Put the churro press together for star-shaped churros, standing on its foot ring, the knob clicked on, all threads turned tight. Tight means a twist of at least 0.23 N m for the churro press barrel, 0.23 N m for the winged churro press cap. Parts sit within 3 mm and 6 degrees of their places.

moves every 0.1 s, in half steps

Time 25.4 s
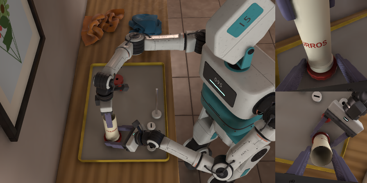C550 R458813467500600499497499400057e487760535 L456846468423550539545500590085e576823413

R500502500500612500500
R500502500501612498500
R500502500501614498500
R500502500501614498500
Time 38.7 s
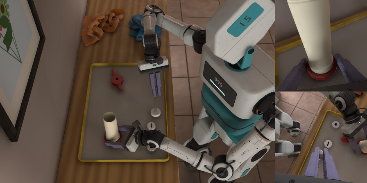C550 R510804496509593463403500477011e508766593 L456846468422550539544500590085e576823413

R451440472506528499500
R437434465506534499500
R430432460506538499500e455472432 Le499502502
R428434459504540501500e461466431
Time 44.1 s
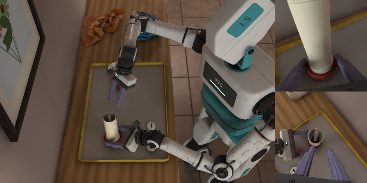C550 R464797482473594481430494571038e492753564 L456846468422550539545500590085e576823413

R532542594515468496540
R526546595516468494540
R522548594516468494540
R516548595515468493540
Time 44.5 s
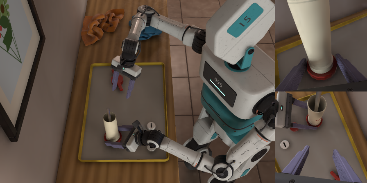C550 R470807503480597486414489550077e499758582 L456846468422550539545500590085e576823413

R509548595515468493524
R499548595513468492500
R492548595513468492500
R484548594512466494500
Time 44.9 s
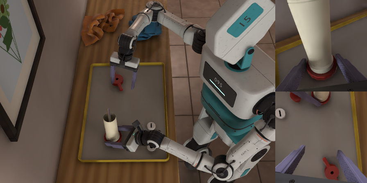C550 R470818524488599491404490526092e510762595 L456846468422550539545500590085e576823413

R478548593512466494500
R472546591510468493500
R468546590510468493500
R469546588510468493500
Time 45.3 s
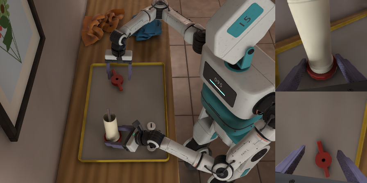C550 R463828545495600496400495501092e518764602 L456846468422550539545500590085e576823413

R471544582509470491500
R476540564506476495500
R485536538505482496500
R493526517504490498500
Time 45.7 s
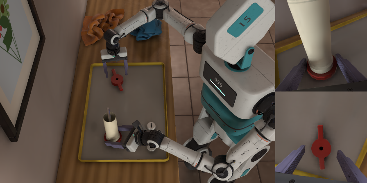C550 R459837557501600500401501484092e519765602 L456846468422550539545500590085e576823413

R497512505
hold
hold
hold
R500526500
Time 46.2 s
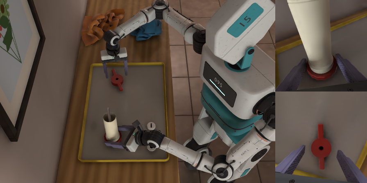C550 R459838557500600500401500484092e519765602 L456846468422550539545500590085e576823413

R499550502
R499554502
R500544500499500502460
R500524500499500502460
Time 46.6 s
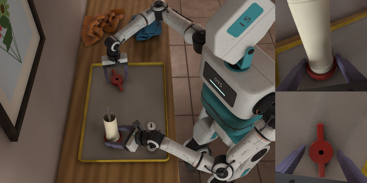C550 R459848557500600500401500484092e518766602 L456846468422550539545500590085e576823413

R500508500500500500460
hold
hold
R499500502500500500460
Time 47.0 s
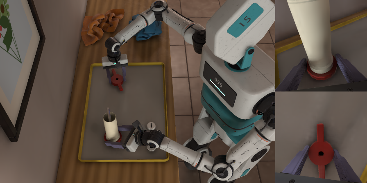C550 R459849557500600500401500484066e518767602 L456846468422550539545500590085e576823413

R500500500500500500490
R500500500500500500490
R498496499500500500490
R498482496500496500500
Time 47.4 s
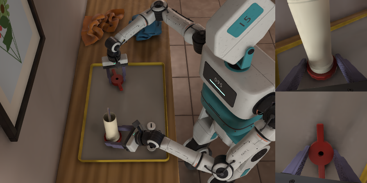C550 R459848557500600500401500483066e518767602 L456846468422550539545500590085e576823413

R498464489500490500500
R499452467500476500500
R499444446500464500500
R498440430501456498500e466490471 Le500500500
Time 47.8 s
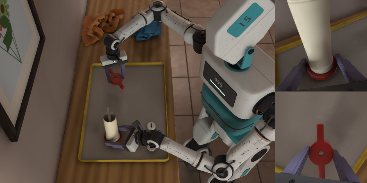C550 R459837549499600500407500463066e516766600 L456846468422550539544500590085e576823413

R498438423501450498500
R498436420500448500500
R501440420498448499500
R499438418498448499500
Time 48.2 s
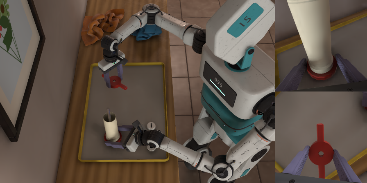C550 R459823531500600500429500429066e506763591 L456846468422550539544500590085e576823413

R496438419500448500500
R497440417500446500500
R499440418500446500500
R498438420500448500500e465468431
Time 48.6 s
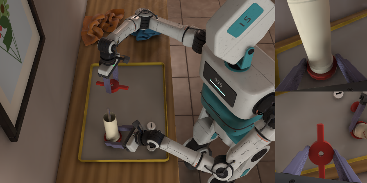C550 R459809512500600500464500407066e497759577 L456846468422550539544500590085e576823413

R498438420500448500500
R499440418500448500500
R499440418500448500500e483454427
R497440417500448500500e491438423
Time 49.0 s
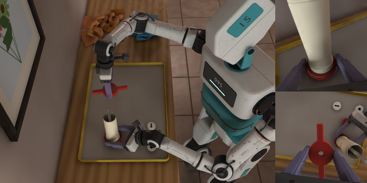C550 R458795494500600501504501400066e491751560 L456846468422550539544500590085e576823413

R497440417499446502500e497442422
R497444417499442502500e503446419
R499450416498438499500e508456413
R496466419500436500500e508474413
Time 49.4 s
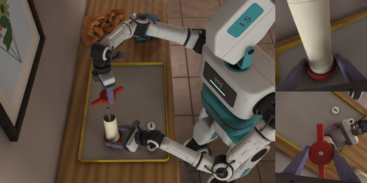C550 R458783476501600500548500412066e491739541 L456846468422550539544500590085e576823413

R497488429499436502500
R498516454499448502500
R498534479499464502500
R499526494498482499500
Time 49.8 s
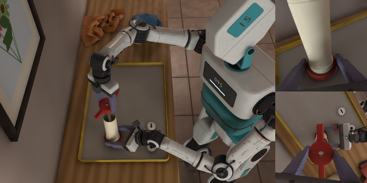C550 R458787467500600500575500434066e491739531 L456846468422550539544500590085e576823413

R500510500498494499500
hold
hold
R499516502
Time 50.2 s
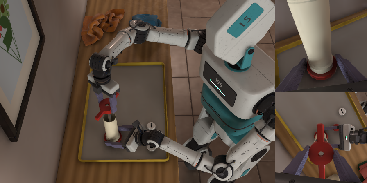C550 R458787467500600500576500435066e491740531 L456846468422550539544500590085e576823413

R499530502
R499526502
R497514500
R498510499
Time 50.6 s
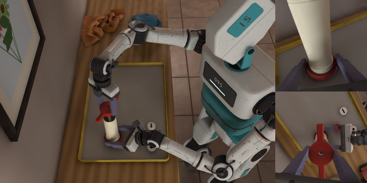C550 R458792467500600500576500435066e490742533 L456846468422550539544500590085e576823413

R500510500
hold
hold
hold
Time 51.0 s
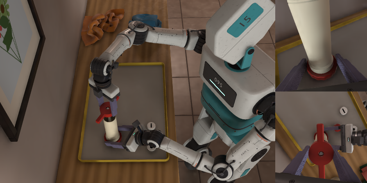C550 R458793467500600500576500435066e490743533 L456846468422550539544500590085e576823413

R500518500500498500500
R500538500500494500500
R497548500500492500500
R498546499500492500500
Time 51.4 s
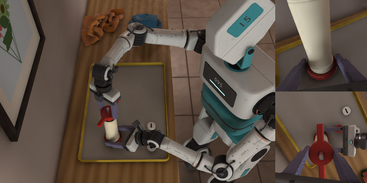C550 R458801467500600500579500438066e489746534 L456846468422550539544500590085e576823413

R500536500
R499526502500504500500
R500516500500524500500
R500512500500550500500
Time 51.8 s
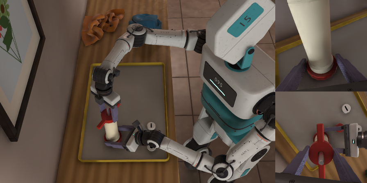C550 R458805467500600500571500429066e488749535 L456846468422550539544500590085e576823413

R500512497500580500500
R500508497500604500500e501492498
R498504499500614500500
R498504499500616500500
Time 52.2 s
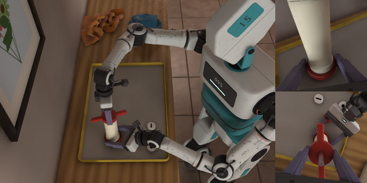C550 R458806467500600500500500400066e489748535 L456846468422550539544500590085e576823413

R498504499500616500500
R498504499500616500500
R497504498500616500500
R497504498500614500500e504488501
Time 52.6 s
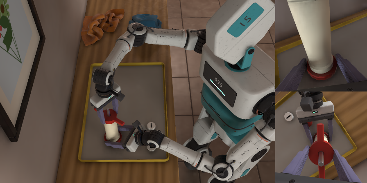C550 R458806467500600500422500437066e489747535 L456846468422550539544500590085e576823413

R497504500500614500500
R497504500500616500500
R497504500500616500500
R497502500500616500500
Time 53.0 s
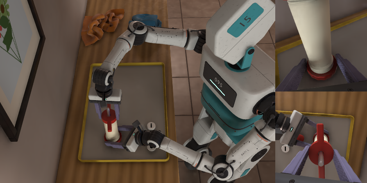C550 R458807467500600500402500520066e489745534 L456846468422550539544500590085e576823413

R497502500500616500500
R497502500500616500500
R497502500500614500500e504486501
R497502500500614500500
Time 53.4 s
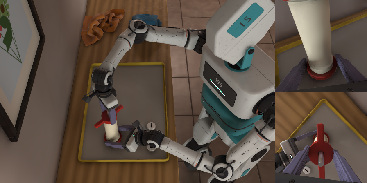C550 R458807467500600500453500589066e490743534 L456846468422550539544500590085e576823413

R497502500500614500500
R497502500500614500500
R497502500500616500500
R499502502502616501500
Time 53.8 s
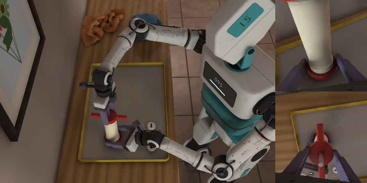C550 R457807467501600500539500592066e491741534 L456846468422550539544500590085e576823413

R500502500502614501500
R499502502500614500500e506484499
R500502500500614500500
R500502500502612501500
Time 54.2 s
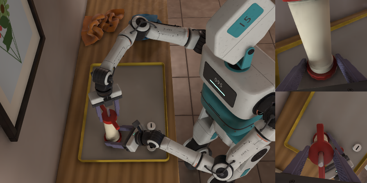C550 R458807467500600500596500528066e492738534 L456846468422550539544500590085e576823413

R500502500500596500500
R498502499500572500500
R498502499500540500500
R497502500500514500500
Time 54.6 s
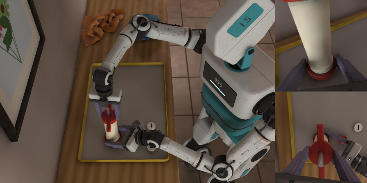C550 R458807467500600500599500484066e492736534 L456846468422550539544500590085e576823413

hold
hold
R498502499500500500520
hold
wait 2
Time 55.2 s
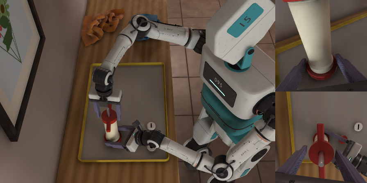C550 R458807467500600500599500483086e492736534 L456846468422550539544500590085e576823413

hold
hold
R500494500500480500500
R500482500500446500500
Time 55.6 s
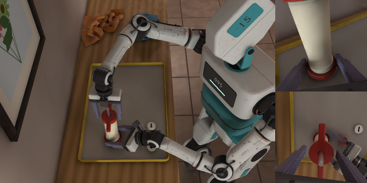C550 R458806467500600500600500495086e492736534 L456846468422550539544500590085e576823413

R498474499500416500500
R498472499500398500500
R500480500502390501500
R500492500500388500500
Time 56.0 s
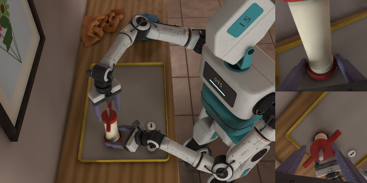C550 R458801467500600500574500567086e492737534 L456846468422550539544500590085e576823413

R500500500500388500500e497504500
R499500502500388500500
R498498499500386500500
R498502499500386500500
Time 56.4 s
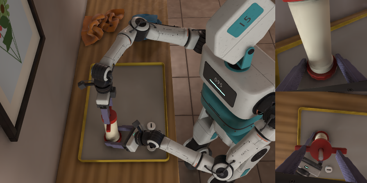C550 R457801467500600500496500600086e491739534 L456846468422550539544500590085e576823413

R500502500500388500500
R500502500500388500500
R498500499500388500500
R500500500500388500500
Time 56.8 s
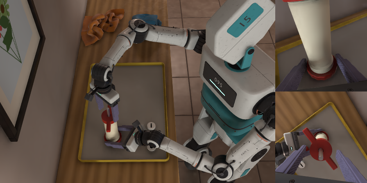C550 R458801467500600500422500562086e490741534 L456846468422550539544500590085e576823413

R500500500500386500500
R500500500500386500500e500502500
R498502499500388500500
R498500499500388500500
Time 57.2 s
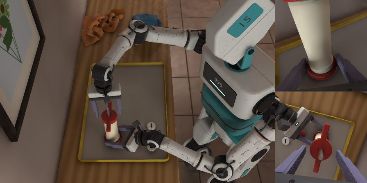C550 R458801467500600500402500480086e490743534 L456846468422550539544500590085e576823413

R500502500500388500500
R500502500500388500500
R499500502500388500500
R499500502500386500500
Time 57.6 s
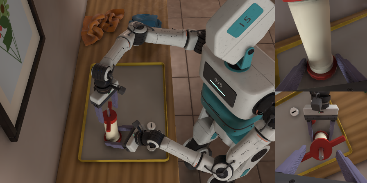C550 R458801467500600500452500412086e489745534 L456846468422550539544500590085e576823413

R500502500500386500500
R500500500500388500500e498502496
R500500500500388500500
R498500499502388501500
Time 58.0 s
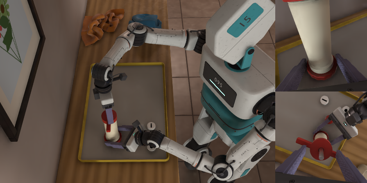C550 R458801467500600499536500407086e489746534 L456846468422550539544500590085e576823413

R498514499502398501500
R500536500500416500500
R499538502500444500460
R499520502500476500460
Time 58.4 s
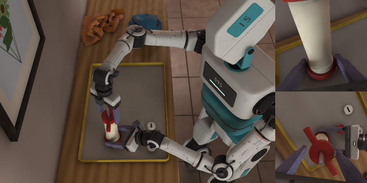C550 R458807467500600500579500439084e488750535 L456846468422550539544500590085e576823413

R500504497500494500460
R498500499500500500460
R498500499500500500490
R500500500500500500490
R500500500500520500490
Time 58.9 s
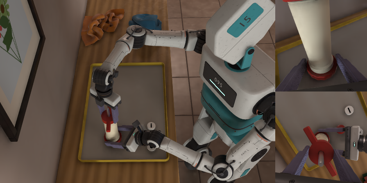C550 R458807467500600500580500440066e488750535 L456846468422550539544500590085e576823413

R498500499500556500500e501492498
R497500500500584500500
R498500499500602500500
R500500500500610500500
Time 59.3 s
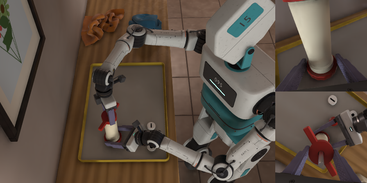C550 R458807467500600500533500406066e488749535 L456846468422550539544499590085e576823413

R500500500500612500500
R497500500500614500500
R497500500500614500500e503488500
R498500499500614500500
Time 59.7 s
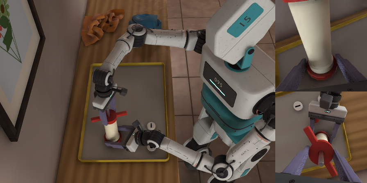C550 R458807467500600500449500414066e489748535 L456846468422550539544499590085e576823413

R500502500500612500500
R500502500500612500500
R499502502500614500500
R497502500500614500500
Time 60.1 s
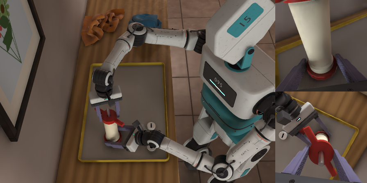C550 R458807467500600500401500484066e489747535 L456846468422550539544500590085e576823413

R497502500500614500500
R498502499500612500500e504486501
R498502499500612500500
R500502500500614500500
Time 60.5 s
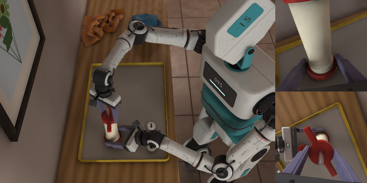C550 R458807467500600500424500565066e490744535 L456846468422550539544500590085e576823413

R500502500500614500500
R497502500500612500500
R498502499500612500500
R498502499502614501500
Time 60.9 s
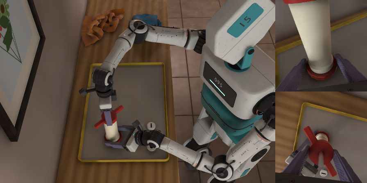C550 R458807467500600500501500600066e490743535 L456846468422550539544500590085e576823413

R498502499502614501500
R499502502500612500500e504484501
R499502502500612500500
R498502499502614501500
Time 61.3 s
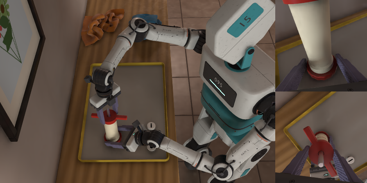C550 R458808467500600500577500563066e491740535 L456846468422550539544500590085e576823413

R498502499502614501500
R498502499500602500500
R500502500500584500500
R500502500500556500500
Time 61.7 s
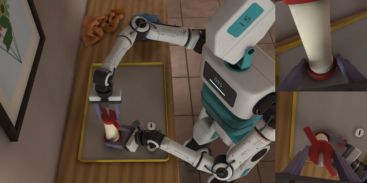C550 R458808467500600500600500491066e491738534 L456846468422550539544500590085e576823413

R498502499500524500500
hold
hold
R498502499500500500519
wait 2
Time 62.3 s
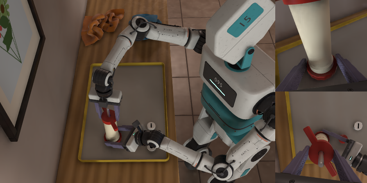C550 R458808467500600500598500481066e492738534 L456846468422550539544500590085e576823413

hold
R499502502
hold
R500500500500494500500
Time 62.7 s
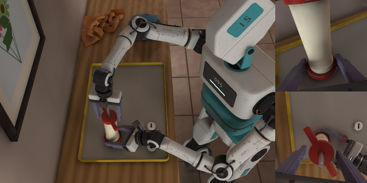C550 R458808467500600500598500481085e492738534 L456846468422550539544500590085e576823413

R500498500500464500500
R500498500500430500500
R500500500500406500500
R500498500500394500500
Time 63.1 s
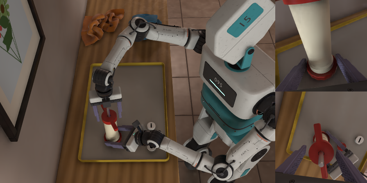C550 R458808467500600500596500528085e491740534 L456846468422550539544500590085e576823413

R500490500500390500500
R498478499500388500500e502496497
R500474500500388500500
R500476500500388500500
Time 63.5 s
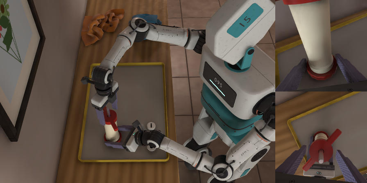C550 R458803467500600500542500591085e491740534 L456846468422550539544500590085e576823413

R497486500500388500500
R498496499500388500500
R500500500500388500500
R500502500500388500500
